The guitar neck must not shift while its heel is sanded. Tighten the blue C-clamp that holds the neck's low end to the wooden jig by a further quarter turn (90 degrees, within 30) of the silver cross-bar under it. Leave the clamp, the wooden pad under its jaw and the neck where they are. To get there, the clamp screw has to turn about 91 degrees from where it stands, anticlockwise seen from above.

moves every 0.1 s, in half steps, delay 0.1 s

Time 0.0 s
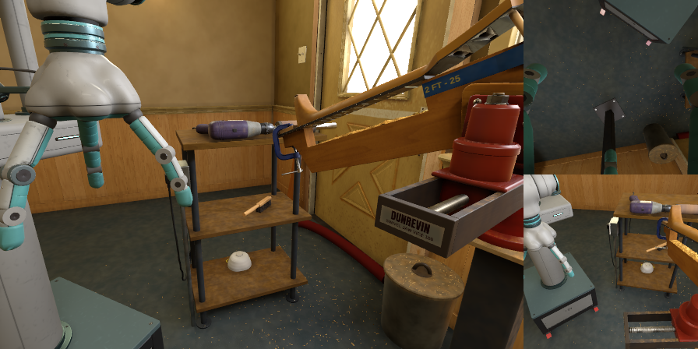C518 R448538334500600500541500591184t500394679i591553679m409553679e381394374

hold
R504502504500500498500
R508506512498500496500
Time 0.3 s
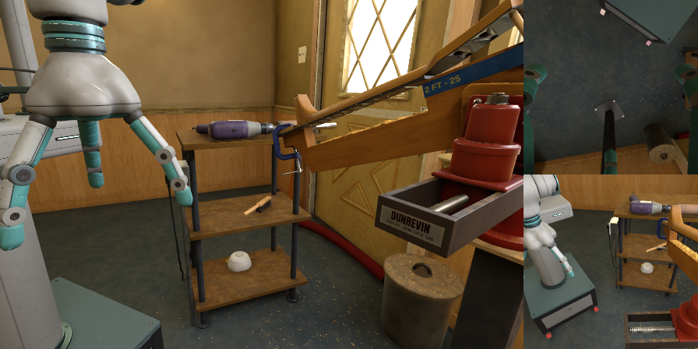C518 R448538334500600500541500591184t500394679i591553679m409553679e381394374

R516514528498500490500
R528522546498502482500
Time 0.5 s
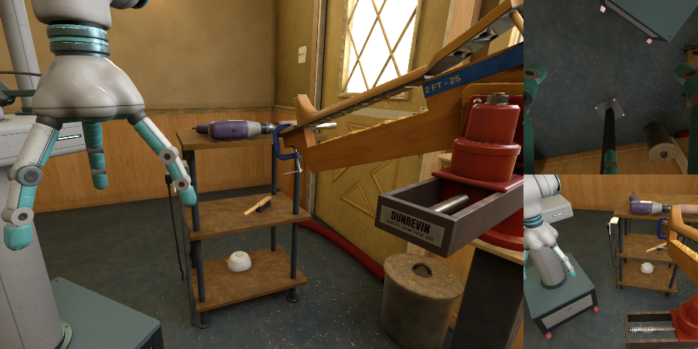C518 R450539337504600499541499591184t500394679i591553679m409553679e380394375

R535530562496502478500
R541534572496500472500
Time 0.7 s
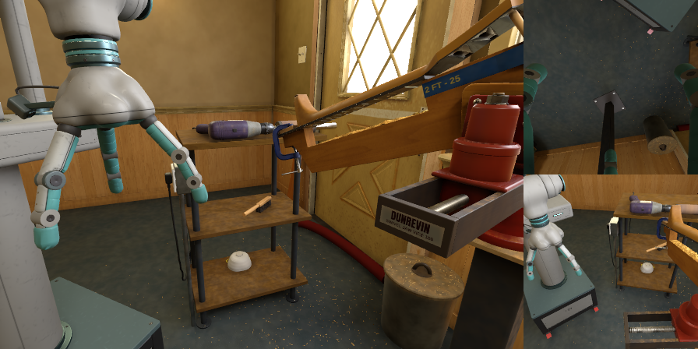C518 R453542342510600498541498591184t500394679i591553679m409553679e380394376

R541538576500500470500
R541536576502500468500
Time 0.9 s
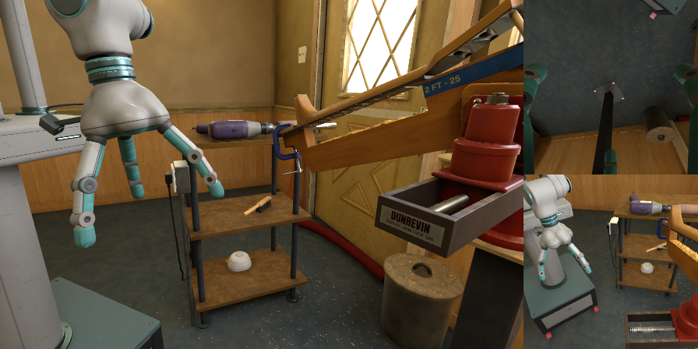C518 R458546350520598497541495591184t500394679i591553679m409553679e381394379

R541536576504500466500
R539536576506498466500
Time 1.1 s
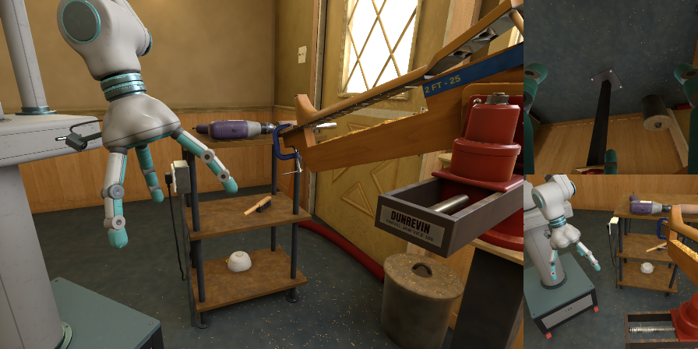C518 R463550358531595497540489591184t500394679i591553679m409553679e382396381

R539534574506496468500e534520522
R539532578510496468500
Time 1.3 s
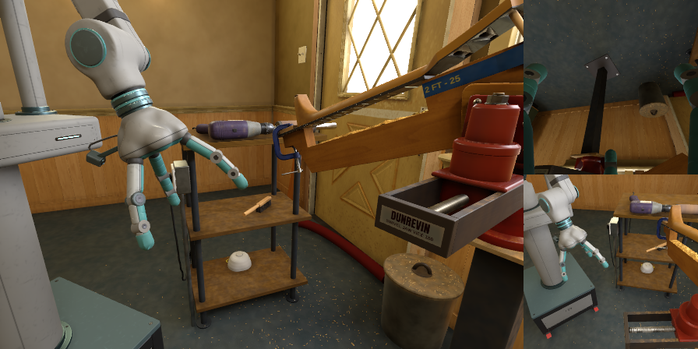C518 R468554366543590499538483591184t500394679i591553679m409553679e384398384

R539528584514496466500
R537528580516492468500
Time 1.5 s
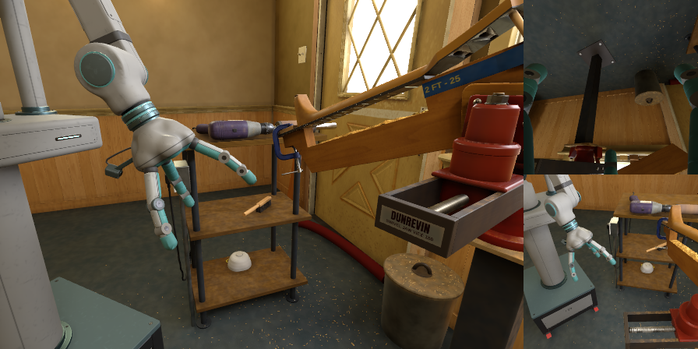C518 R473557375553585503534475591184t500394679i591553679m409553679e389400386

R537526574518490470500
R535524570520490470500
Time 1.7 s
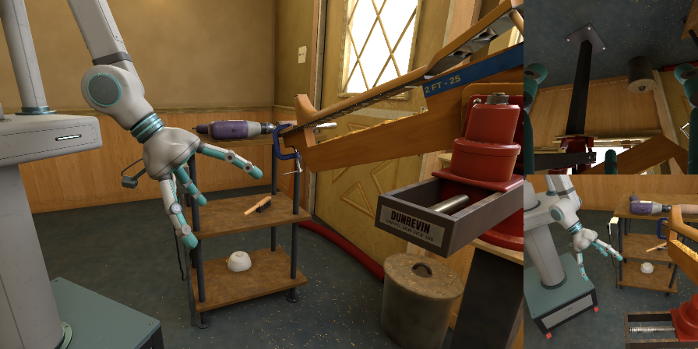C518 R477560384562578510528467590184t500394679i591553679m409553679e393405389

R531524568522490470500
R529522566522488472500
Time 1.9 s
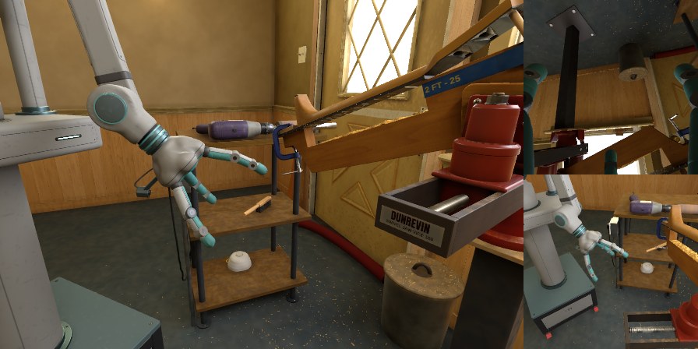C518 R481562392569570517521457588184t500394679i591553679m409553679e398410391

R527520564524486474500
R527520562524486474500
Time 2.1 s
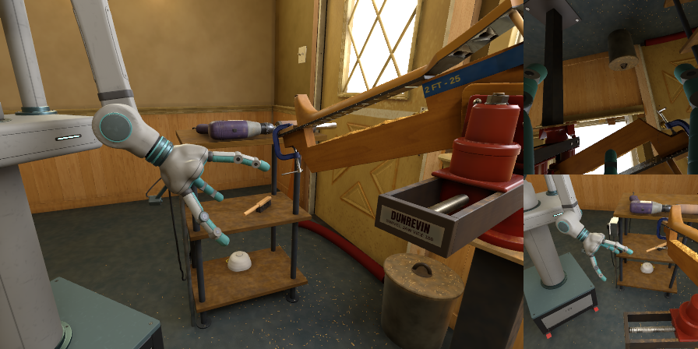C518 R485564399575561526513448585184t500394679i591553679m409553679e403416393

R525518560524486476500
R523516558526486476500
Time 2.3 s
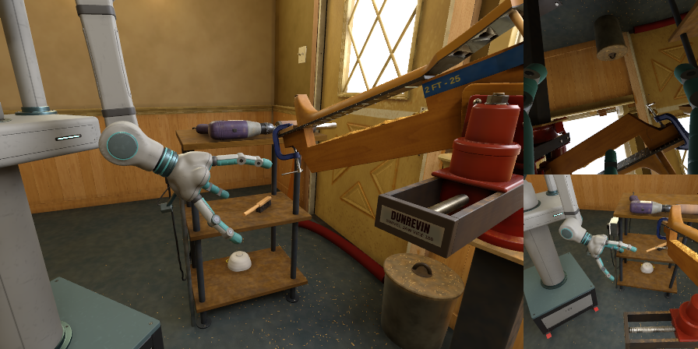C518 R488566406578552535503440580184t500394679i591553679m409553679e408424394

R521516556526486476500
R521516554524486476500
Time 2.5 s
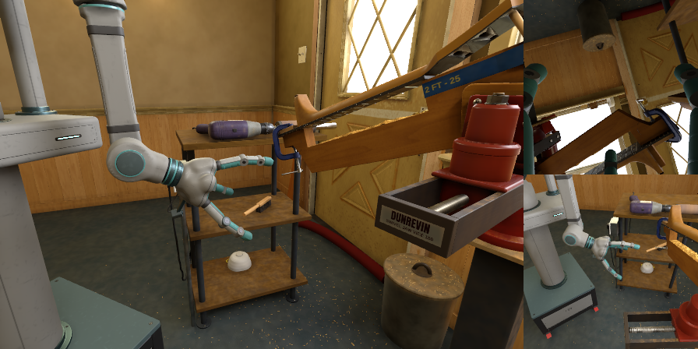C518 R491568413580541543494433574184t500394679i591553679m409553679e413431395

R521514554526486476500
R523512554526486476500
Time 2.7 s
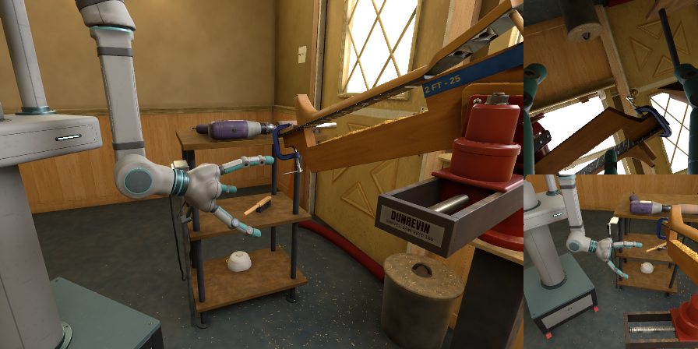C518 R493569420581529551484427567184t500394679i591553679m409553679e417440396

R523512556524486478500
R523512556524484478500
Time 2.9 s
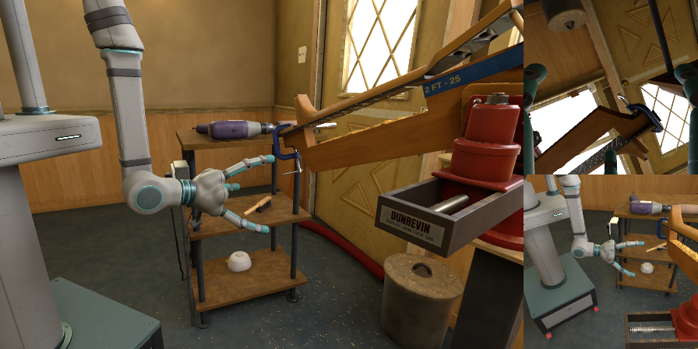C518 R496570426580517557475423559184t500394679i591553679m409553679e420450397

R519512552524486480500
R516510546520488482500
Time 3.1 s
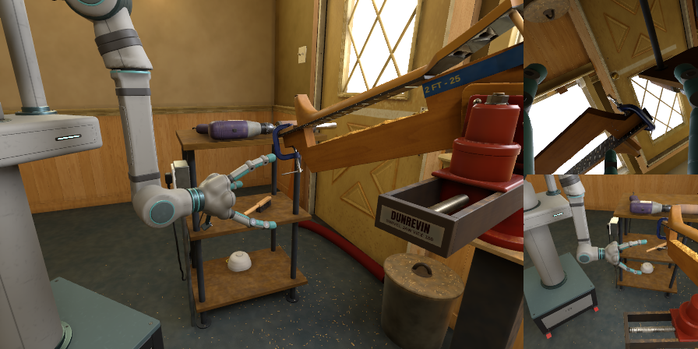C518 R498570432577505563465420550184t500394679i591553679m409553679e422459399

R512506536516490486500
R506504522510492490500
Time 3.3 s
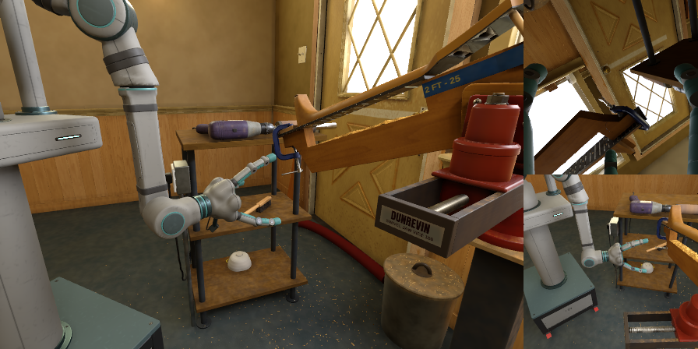C518 R500571438574494567457419541184t500394679i591553679m409553679e424470401

R502502512
hold
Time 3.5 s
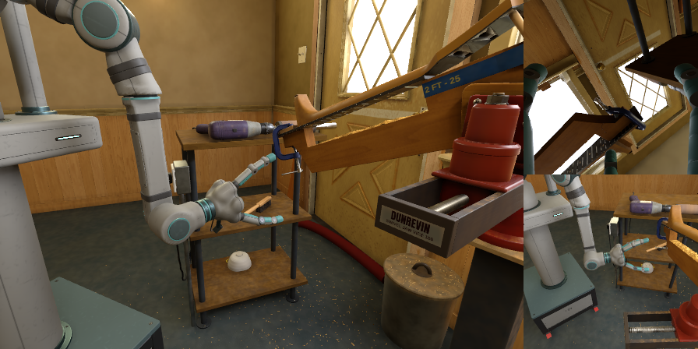C518 R500571440573492568455420538184t500394679i591553679m409553679e424473401

R500498500502500500500
hold
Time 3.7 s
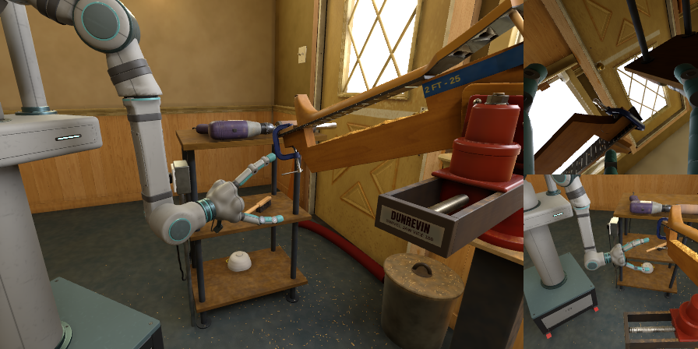C518 R500571440573491568455420538184t500394679i591553679m409553679e424473401

hold
Rt500509504i496498502m504498502
Rt500545512i479490509m521488509
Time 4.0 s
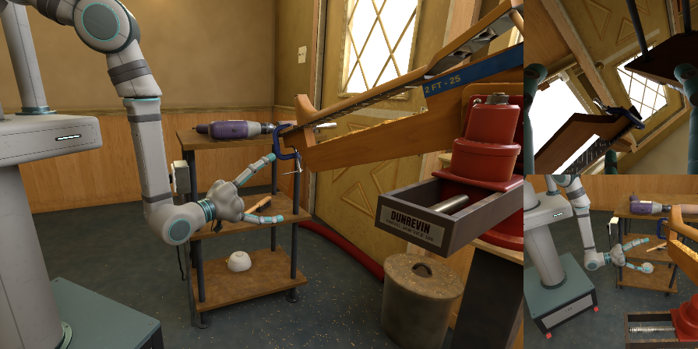C518 R500571440573491568455419538184t500394679i591553679m409553679e424473401

R500500500t500584508i454478512m544474512
Rt500609486i442472509m555467509
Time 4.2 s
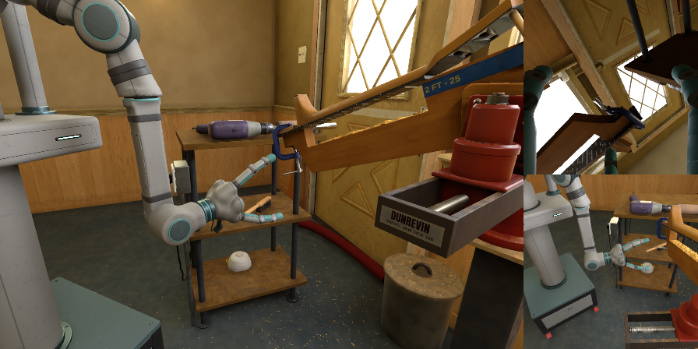C518 R500571440573491568455419538172t500410685i585550682m415549682e424473401

Rt500591470i449475502m549471502
Rt500550475m529483498
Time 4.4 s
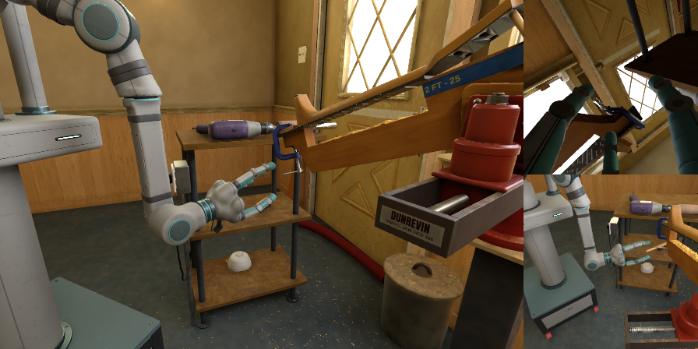C518 R500571440573491568455419538075t500480688i551534691m447530691e424473401

Ri490495499m509495499
Rt500505496i500499499m501499499
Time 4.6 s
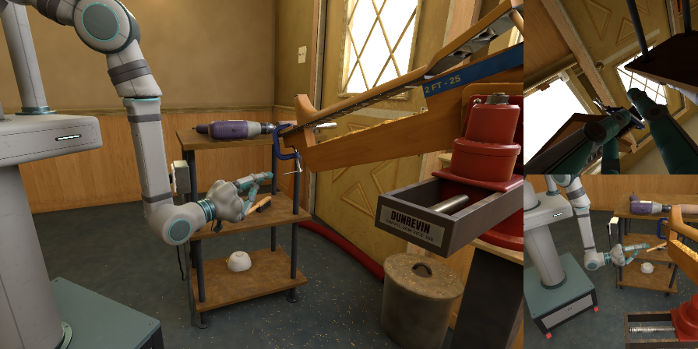C518 R500571440573491568455419538041t500527666i525521691m472515690e424473401

Rt500494504i492493489m505497490
Rt500482511i496493469m507497469
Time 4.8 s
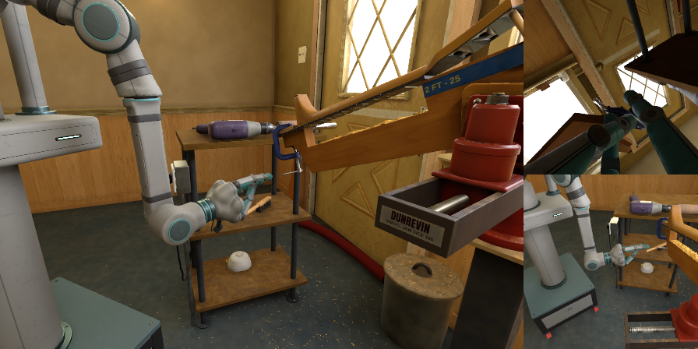C518 R500571440573491568455419538040t500530663i523519690m474514690e424473401

Rt500471516i504497450m500501450
Rt500480510i508501459m493504456
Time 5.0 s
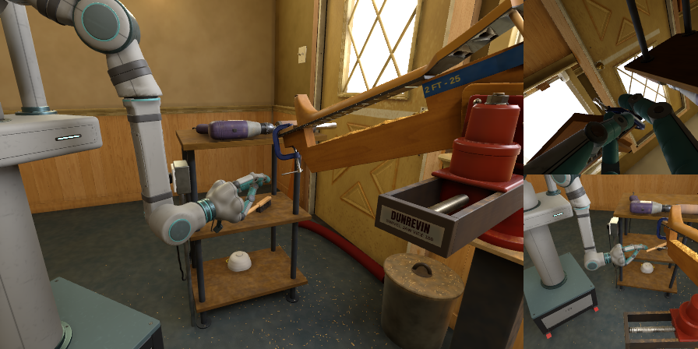C518 R500571440573491568455419538021t500523668i514512677m483510677e424473401

Rt500490505i506504473m493505474
Rt500495502
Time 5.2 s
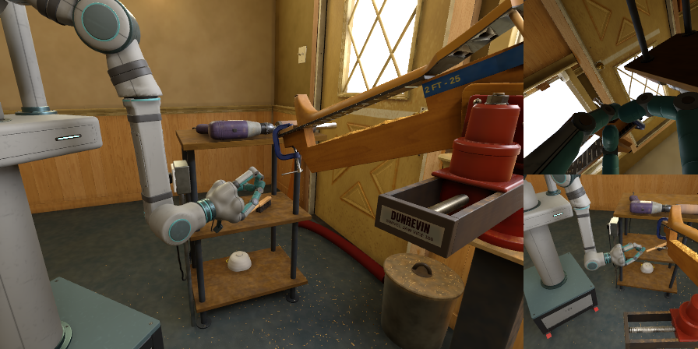C518 R500571440573491568455419538015t500504678i521512639m478512637e424473401

Rt500496501i504502496m498502497
hold
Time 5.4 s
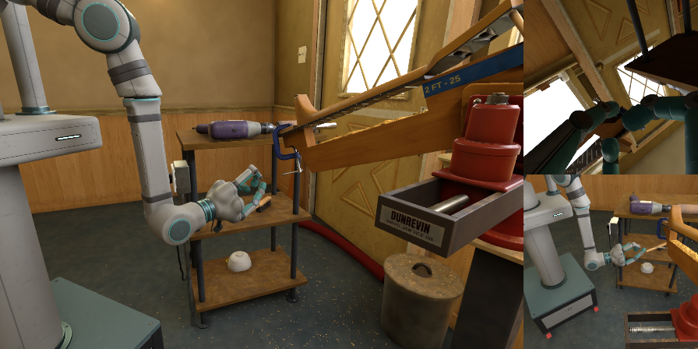C518 R500571440573491568455419538019t500504678i523513634m476514634e424473401

R506498504
R516494512
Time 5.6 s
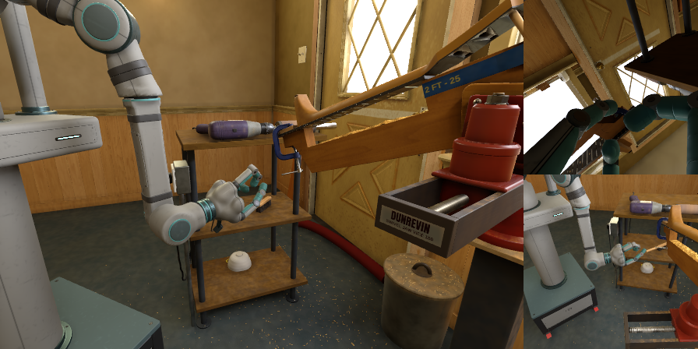C518 R500571440573491568455419538018t500500679i525514632m475515632e424473401

R530486524
R544478534
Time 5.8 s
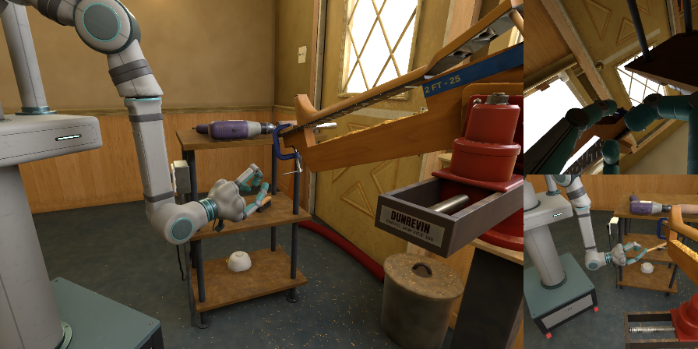C518 R502571441573491568455419538019t500500679i525514632m475515632e424473402

R552476539
R552476537
